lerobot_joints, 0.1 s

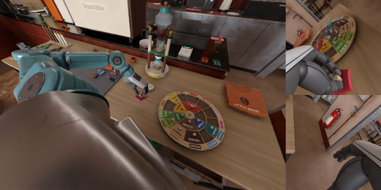R joints -6 49 49 139 55 -108 27, 328 -459 203, 0 0 -100, 94 -34 0, 96, tips 15 -12 123, 21 106 124, 4 106 125. L joints 123 108 -129 132 94 -53 -34, 313 339 96, 0 0 -100, -59 81 0, 7, tips 15 -36 124, 24 -59 125, 6 -56 125. Torso joints 314. Base. Head 52 52. Camera 113 59 523, 39 49 -78, 78 -62 0
{"right_j1.pos": -5.6, "right_j2.pos": 48.8, "right_j3.pos": 48.9, "right_j4.pos": 139.3, "right_j5.pos": 55.4, "right_j6.pos": -108.3, "right_j7.pos": 27.5, "right_grip.pos": 100, "right_thumb_x.pos": 15.0, "right_thumb_y.pos": -12.0, "right_thumb_z.pos": 123.1, "right_index_x.pos": 21.2, "right_index_y.pos": 105.6, "right_index_z.pos": 124.3, "right_middle_x.pos": 4.1, "right_middle_y.pos": 106.3, "right_middle_z.pos": 125.3, "left_j1.pos": 122.9, "left_j2.pos": 108.3, "left_j3.pos": -129.3, "left_j4.pos": 132.0, "left_j5.pos": 94.3, "left_j6.pos": -52.5, "left_j7.pos": -34.3, "left_grip.pos": 7, "left_thumb_x.pos": 15.1, "left_thumb_y.pos": -36.1, "left_thumb_z.pos": 123.8, "left_index_x.pos": 23.8, "left_index_y.pos": -59.4, "left_index_z.pos": 125.3, "left_middle_x.pos": 6.2, "left_middle_y.pos": -56.2, "left_middle_z.pos": 124.9, "t1.pos": 314.0, "forward.pos": 0.0, "left.pos": 0.0, "turn_left.pos": 0.0, "pan.pos": 51.7, "tilt.pos": 51.6}

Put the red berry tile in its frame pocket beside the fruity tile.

{"right_j1.pos": -5.8, "right_j2.pos": 48.8, "right_j3.pos": 49.1, "right_j4.pos": 139.3, "right_j5.pos": 55.5, "right_j6.pos": -108.2, "right_j7.pos": 27.5, "right_grip.pos": 100, "right_thumb_x.pos": 15.0, "right_thumb_y.pos": -12.0, "right_thumb_z.pos": 123.1, "right_index_x.pos": 21.2, "right_index_y.pos": 105.6, "right_index_z.pos": 124.3, "right_middle_x.pos": 4.0, "right_middle_y.pos": 106.3, "right_middle_z.pos": 125.3, "left_j1.pos": 119.7, "left_j2.pos": 87.5, "left_j3.pos": -131.4, "left_j4.pos": 128.5, "left_j5.pos": 94.7, "left_j6.pos": -40.1, "left_j7.pos": -26.1, "left_grip.pos": 0, "left_thumb_x.pos": 15.6, "left_thumb_y.pos": -42.4, "left_thumb_z.pos": 121.8, "left_index_x.pos": 23.7, "left_index_y.pos": -57.0, "left_index_z.pos": 124.3, "left_middle_x.pos": 5.8, "left_middle_y.pos": -52.9, "left_middle_z.pos": 123.5, "t1.pos": 313.5, "forward.pos": -0.2, "left.pos": 0.2, "turn_left.pos": 0.0, "pan.pos": 51.7, "tilt.pos": 51.6}
